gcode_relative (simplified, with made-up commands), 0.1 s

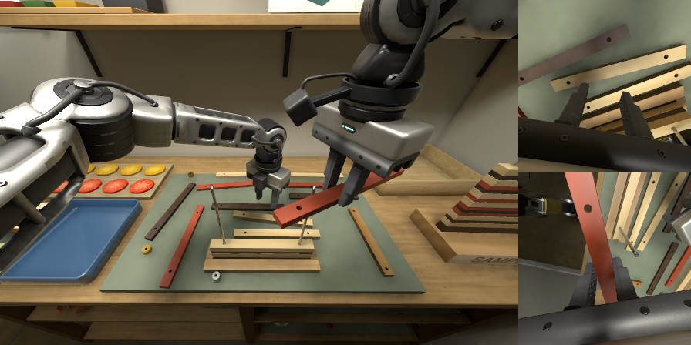R 319 -121 318, 0 0 -100, 90 44 0, 23. L 485 -22 123, 0 0 -100, -60 -80 0, 43. Base. Head 0 38. Camera 126 0 502, 79 0 -61, 0 -100 0

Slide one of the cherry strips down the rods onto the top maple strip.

T1 G91 G1 X7.6 Y20.6 Z6.5 A-0.2 B0.1 C-4.2 S0.0
T2 G91 G1 X5.0 Y6.9 Z0.6 A0.0 B0.0 C-4.6 S43.1
